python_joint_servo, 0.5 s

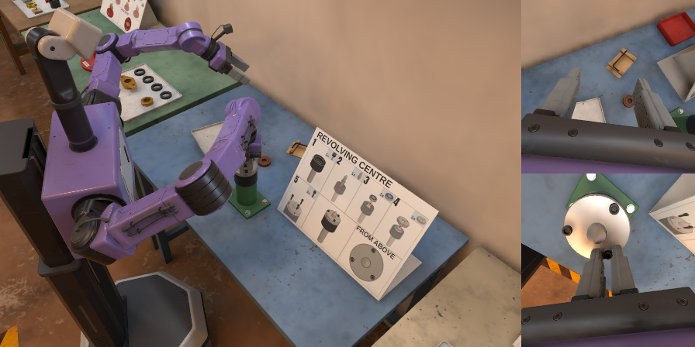R joints 125 16 66 95 96 91 -30, 456 -2 977, 0 0 -100, 95 -31 0, 13. L joints 138 84 66 124 61 75 11, 529 314 1102, 75 -15 -65, -19 -98 0, 68. Torso joints 681. Base. Camera 282 -899 1883, 17 68 -71, 97 -25 -1
right.servo_j([2.180, 0.273, 1.157, 1.665, 1.675, 1.587, -0.525])
right.gripper.move(0.013)
left.servo_j([2.416, 1.473, 1.146, 2.161, 1.066, 1.316, 0.195])
left.gripper.move(0.068)
torso.move(0.681)
base.move(0.000, 0.000, 0.000)

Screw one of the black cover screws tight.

right.servo_j([2.156, 0.277, 1.176, 1.652, 1.647, 1.602, -1.752])
right.gripper.move(0.014)
left.servo_j([2.415, 1.473, 1.146, 2.162, 1.065, 1.315, 0.196])
